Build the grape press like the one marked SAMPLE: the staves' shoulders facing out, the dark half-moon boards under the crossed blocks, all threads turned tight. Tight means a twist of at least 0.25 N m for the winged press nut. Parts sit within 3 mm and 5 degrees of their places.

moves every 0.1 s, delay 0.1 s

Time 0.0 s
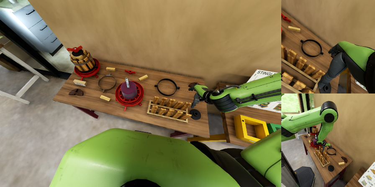C563 R578631308500600500516500599096t515488623i521606624m504606625r487607622e609519272 E509562

hold
E490497
E464490
E430480
E402472
E392469
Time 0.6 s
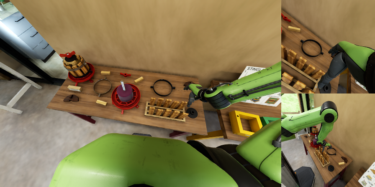C560 R565632319500600500500500600096t515488623i521606624m504606625r487607622e601520288 E500559

E404472
E435481
hold
hold
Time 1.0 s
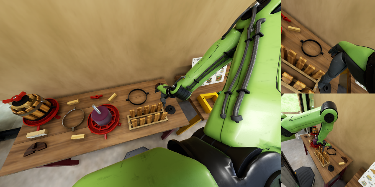C554 R528634335500600500464500593096t515488623i521606624m504606625r487607622e573522319 E479553

hold
hold
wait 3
Rr500499500
Ri501500500m501500500r500482501
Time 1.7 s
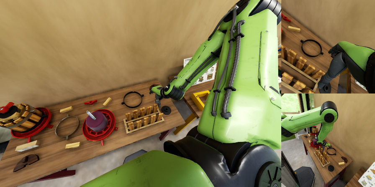C553 R525634335500600500461500592096t515488623i521606624m504606625r487606622e570523321 E477553

Ri502500500r501452490
Rm502500500r502437461
Rr502455449
Ri501500500r502481460
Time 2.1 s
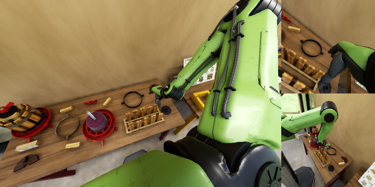C553 R525634335500600500461500592096t515488623i523606624m506606625r489542588e570523321 E477553

Rr501497479
Rr500500492
Rt500503501i500494501m500497500r500500495
Rt500511501i500485501m500488500
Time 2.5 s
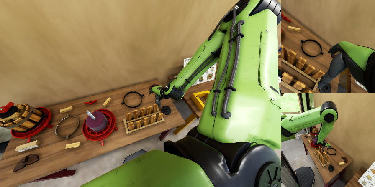C553 R525634335500600500461500592096t515488623i524604625m506606625r490540567e570523321 E477553

Rt500511501i500486501
Rt500513500i500489500m500488500
Rt500511500i500489500m500488500
Rt500513500i500489500m500488500
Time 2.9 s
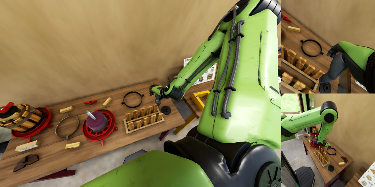C553 R525634335500600500461500592070t515503624i524587626m506591625r490540566e570523321 E477553

Rt500514500i500489500m500488500
Rt500512500i500488500m500488500
Rt500510500i500489500m500488500
Rt500509500i500494500m500489500
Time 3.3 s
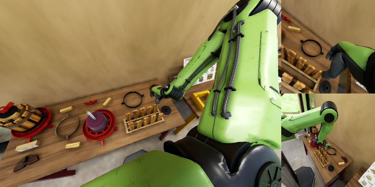C553 R525634335500600500461500592041t515518624i524572626m506575625r490540566e570523321 E477553

Rt500504500i500496500m500495500
Rt500503500m500497500
Rt500499500
Rt500506499i500496499m500496499r500500499
Rt500502500i500500499m500499500r500501500
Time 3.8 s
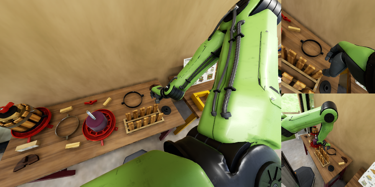C553 R525634335500600500461500592031t515522624i524568626m506569625r490540566e570523321 E477553

Rt500505499i500498499m500498499r500500499
Rt500500501i500502500m500501500r500500501
hold
hold
Rt500499500
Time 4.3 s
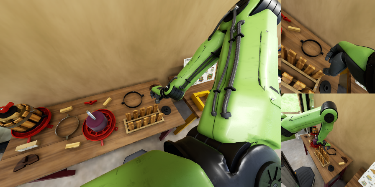C553 R525634335500600500461500592027t515526625i524568625m506568625r490540566e570523321 E477553

B498500504
B495500513
B490500525
R499499499 B486500536
B482499545
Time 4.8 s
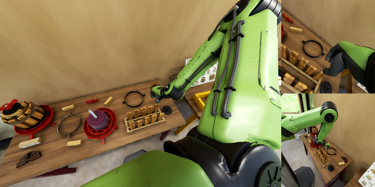C553 R525635335500600500461500592028t515525625i524568625m506568625r490540566e569523321 E477553

B478499555
R499500500 B474499562
B472498569
B470498575
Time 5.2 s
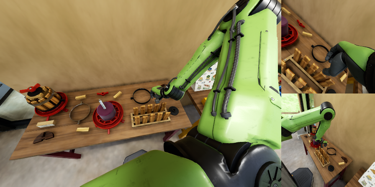C553 R525634335500600500461500592028t515525625i524568625m506568625r490540566e567522322 E477553

B468498580
B466497581
R500499499 B466497585
B466497584
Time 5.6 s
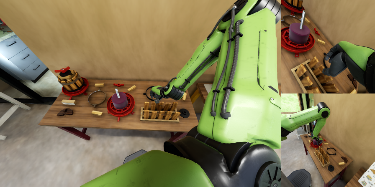C553 R525634335500600500461500592028t515525625i524568625m506568625r490540566e567522322 E477553

B466497582
B467497580
B469497576
B471498571
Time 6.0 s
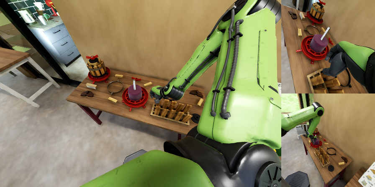C553 R524634335500600500461500592028t515525625i524568625m506568625r490540566e567522322 E477553

B473498564
B476498557
B480499549
B484499539
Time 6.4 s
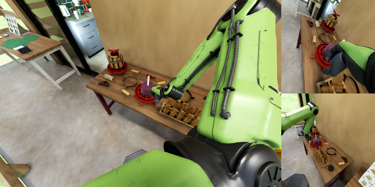C553 R524634335500600500461500592028t515525625i524568625m506568625r490540566e568522322 E477553

R501501501 B488499530
B492499521
hold
R501500500 B503499506
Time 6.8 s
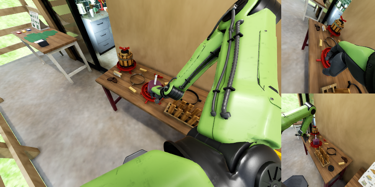C553 R525634336500600500461500592028t515525625i524568625m506568625r490540566e569522322 E477553

B511499511
B519500522
B527500533
R497501503 B535501542
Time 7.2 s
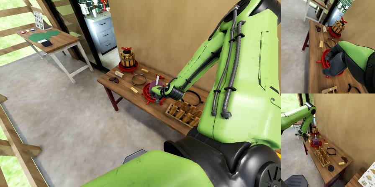C553 R525634336500600500461499592028t515525625i524568625m506568625r490540566e568523324 E477553

B543502549
R498500501 B549502557
B555503562
R498501501 B561504568
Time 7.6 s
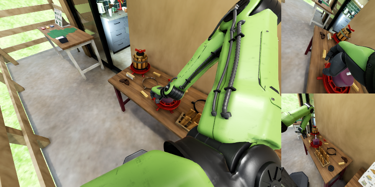C553 R524634336500600500461500592028t515525625i524568625m506568625r490540566e566522326 E477553

B566505573
B570505576
B572506578
R498499500 B574506580
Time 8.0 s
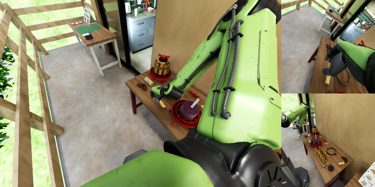C553 R524635335500600500461500592028t515525625i524568625m506568625r490540566e564522327 E477553

B575507580
B576507579
B575507577
B573506573
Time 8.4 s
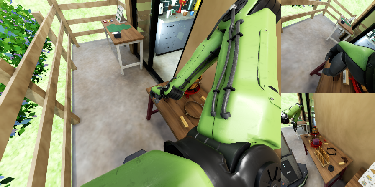C553 R524634335500600500461500592028t515525625i524568625m506568625r490540566e564522327 E477553

B569506570
R500499498 B565505567
B561505562
R500499498 B556504556
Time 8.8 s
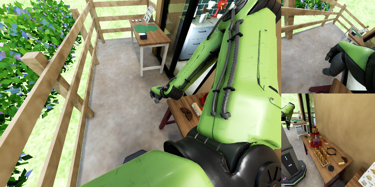C553 R524634335500600500461500592028t515525625i524568625m506568625r490540566e565522325 E477553

B550504550
B543503542
B536502534
B528502525
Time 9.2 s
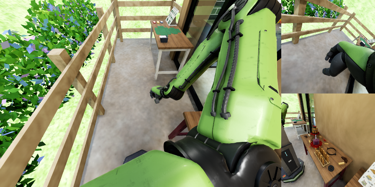C553 R525635335500600500461500592028t515525625i524568625m506568625r490540566e567522323 E477553

R502499497 B520502518
B511501509
R502499498 B504501501
B500501495
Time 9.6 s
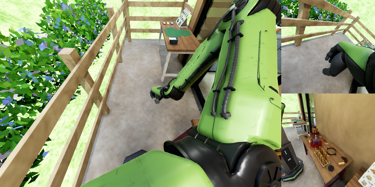C553 R525635335500600500461500592028t515525625i524568625m506568625r490540566e570522320 E477553

B499501489
B499501482
B500501474
B500501466
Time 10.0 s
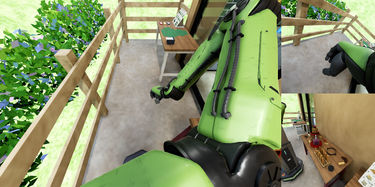C553 R525634335500600500461500592028t515525625i524568625m506568625r490540566e571523321 E477553

R501500500 B499501457
B499501450
B499501445
B500501439
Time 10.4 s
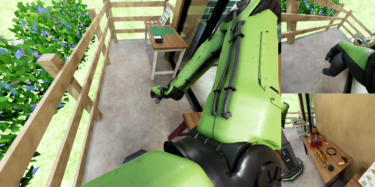C553 R525634335500600500461500592028t515525625i524568625m506568625r490540566e572523320 E477553

R500500500 B499501433
B499501428
B499501424
B500501420
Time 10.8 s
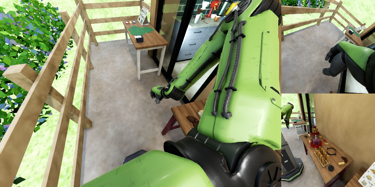C553 R525635335500600500461500592028t515525625i524568625m506568625r490540566e574523319 E477553

B500501416
B499502414
R500500500 B499502412
B499502412
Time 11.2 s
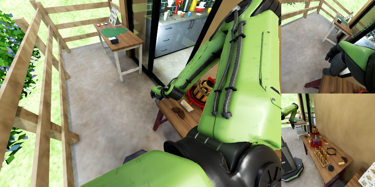C553 R525635335500600500461500592028t515525625i524568625m506568625r490540566e575523318 E477553

B500502412
B500502412
B500502412
B499502413
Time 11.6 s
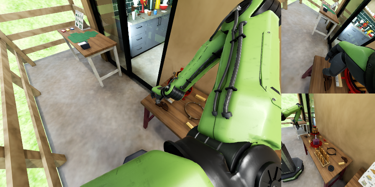C553 R525635335500600500461500592028t515525625i524568625m506568625r490540566e575523318 E477553

B499502416
B500502420
B500502424
B500502427
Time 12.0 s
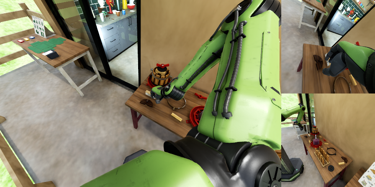C553 R525635335500600500461500592028t515525625i524568625m506568625r490540566e574523319 E477553

B499502432
B499502439
B500502445
B500502452
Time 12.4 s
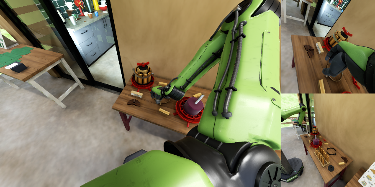C553 R525635335500600500461500592028t515525625i524568625m506568625r490540566e573523320 E477553

R498500501 B500502456
B500502463
B501502472
R499500499 B501502479
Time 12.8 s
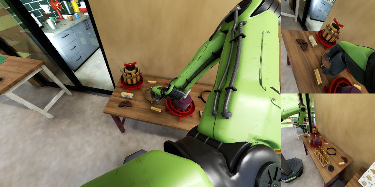C553 R525634335500600500461500592028t515525625i524568625m506568625r490540566e572523320 E477553

B501502486
R498500500
hold
hold
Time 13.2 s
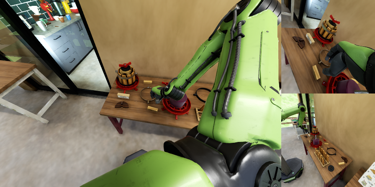C553 R525634335500600500461500592028t515525625i524568625m506568625r490540566e570523321 E477553

hold
hold
R500499500 B500500500
R500494500e500495500
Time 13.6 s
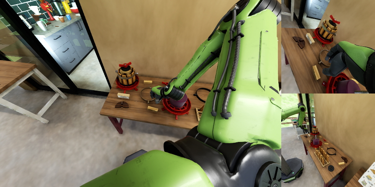C553 R525634335500600500461500592028t515525625i524568625m506568625r490540566e570523321 E477553

R500486499e500486500
R500479499e501479500
R500477500e501478500
R500480501e500480500
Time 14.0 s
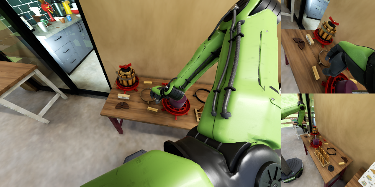C553 R525634335500600500461500592028t515525625i524568625m506568625r490540566e570521321 E477553

R500488500e500488500
R500496500e500496500
hold
hold
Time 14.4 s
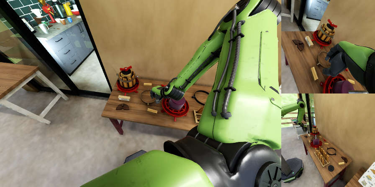C553 R525634335500600500461500592028t515525625i524568625m506568625r490540566e570523321 E477553

hold
R500500501
R505500509503501499500
R511500519506502498500
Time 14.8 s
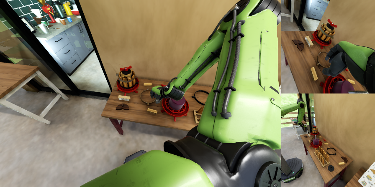C553 R526634337500600502462499592028t515525625i524568625m506568625r490540566e571523321 E477553

R518500529509503496500
R524500536511504495500
R530499539511506494500
R534499540512507493500
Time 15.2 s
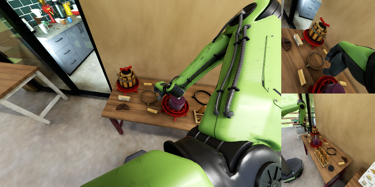C553 R535634351507599515467488593028t515525625i524568625m506568625r490540566e577526319 E477553

R538498538511507493500
R540498535510507492500
R543499531510508492500
R545500527509509491500
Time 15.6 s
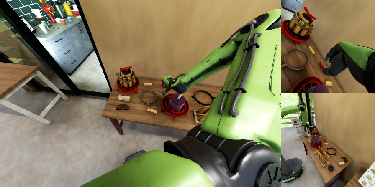C553 R552634366520594528474477594028t515525625i524568625m506568625r490540566e585531316 E477553

R548501523508509491500
R550502519506510492500
R552504514505510492500
R552507509504510492500
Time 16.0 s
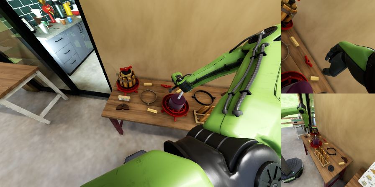C553 R573634375534588533484471594028t515525625i524568625m506568625r490540566e594537311 E477553

R552510502502510493500
R551514496501510493500
R550517489499510494500
R548519484498510495500
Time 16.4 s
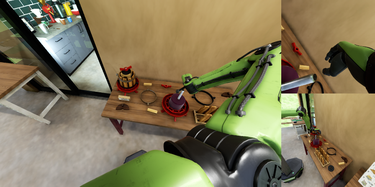C553 R595640373547584528495471596028t515525625i524568625m506568625r490540566e600544305 E477553

R546521479497509496500
R544522476496509497500
R542524472495509497500
R540524469495509498500
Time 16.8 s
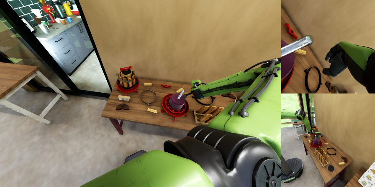C553 R613649364554583517506476597028t515525625i524568625m506568625r490540566e607552298 E477553

R537523467495508498500
R535523466495508499500
R532521466495507499500
R527518469496507500500
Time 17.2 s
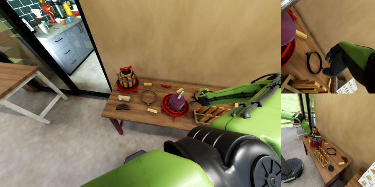C553 R628658350556582505517483597028t515525625i524568625m506568625r490540566e612558289 E477553

R519515474496505500500
R513511480497503500500
R506506489498502500500
R502502496
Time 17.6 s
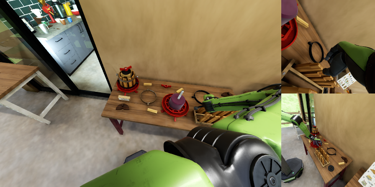C553 R634663341556583498522487597028t515525625i524568625m506568625r490540566e615561284 E477553

hold
hold
R500504500499499503500
R500507500498498505500
R501509500498498507500
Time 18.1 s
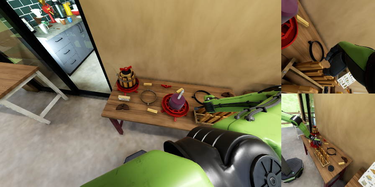C553 R634664341554584498522488597028t515525625i524568625m506568625r490540566e615562283 E477553

R501508500498498507500
R501508500498498507500
R501507501498497506500
R501507500499498504500
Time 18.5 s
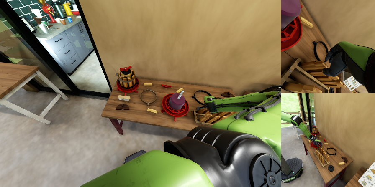C553 R634668341546589497520493598028t515525625i524568625m506568625r490540566e615562282 E477553

R501506500501498503500
R500506500
R500507500501499501500
R499507500501499500500
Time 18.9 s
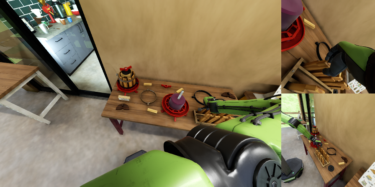C553 R635670341543590498518494598028t515525625i524568625m506568625r490540566e617569274 E477553

R499507501
R499504501
hold
hold
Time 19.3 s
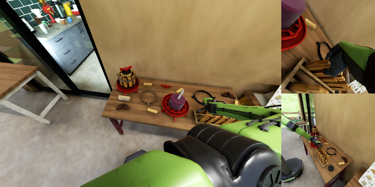C553 R634673341543590499517493598028t515525625i524568625m506568625r490540566e617574270 E477553

Rt500505500i500497501m500497501
Rt500506500m500496501
Rt500506500i500496500m500495500
Rt500505500i500494500m500494500
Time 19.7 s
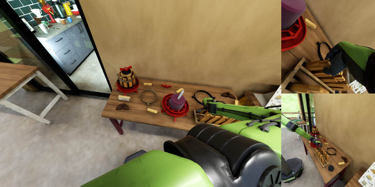C553 R634673341543590499517493598020t515530625i524565626m506564626r490540566e617574270 E477553

Rt500505500i500494500m500494500
Rt500505500i500494500m500495500
Rt500505500i500493500m500494500
Rt500505500i500494500m500494500
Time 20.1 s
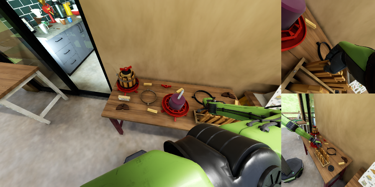C553 R634673341543590499517493598008t515535625i524558626m506558626r490540566e617574270 E477553

Rt500502499i500497499m500499499
Rt500507497m500498498r500500499
Rt501512496i499497498m500497497r500500497
Rt501514495i499495498m500494497
